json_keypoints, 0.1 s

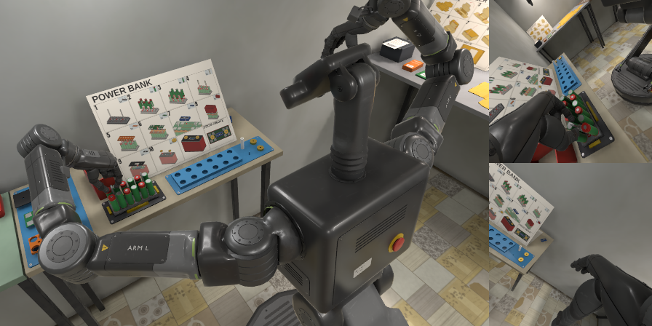R 360 -298 339, 0 0 -100, 100 0 0, 96, tips 15 -12 123, 21 106 124, 4 106 125, -13 107 122, -28 104 102. L 527 375 94, 0 0 -100, 0 100 0, 6, tips 15 -32 124, 16 -61 125, 6 -45 62, -10 -43 56, -22 -42 51. Base. Camera -220 412 761, 62 -40 -67, -56 -83 -2
{"right": {"points": [360.1, -298.2, 459.1, 301.9, -298.1, 339.2, 417.9, -298.0, 339.0], "thumb": [14.9, -12.0, 123.1], "index": [21.1, 105.7, 124.2], "middle": [3.9, 106.3, 125.3], "ring": [-12.5, 106.7, 121.6], "little": [-28.1, 104.4, 102.2]}, "left": {"points": [526.4, 375.3, 214.2, 526.7, 388.2, 94.2, 526.8, 362.3, 94.2], "thumb": [15.1, -32.3, 123.9], "index": [16.0, -60.9, 125.4], "middle": [6.5, -45.4, 62.5], "ring": [-10.1, -43.2, 55.7], "little": [-22.1, -41.7, 50.6]}, "base": [0.0, 0.0, 0.000]}

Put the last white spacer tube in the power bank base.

{"right": {"points": [360.0, -298.4, 459.2, 301.8, -298.0, 339.3, 417.8, -298.0, 339.1]}, "left": {"points": [527.5, 351.5, 246.0, 527.8, 365.5, 126.0, 527.8, 338.0, 126.0], "thumb": [15.1, -30.6, 123.9], "index": [14.9, -63.4, 125.4], "middle": [6.5, -42.4, 68.5], "ring": [-10.1, -41.4, 59.5], "little": [-21.1, -38.7, 54.6]}}
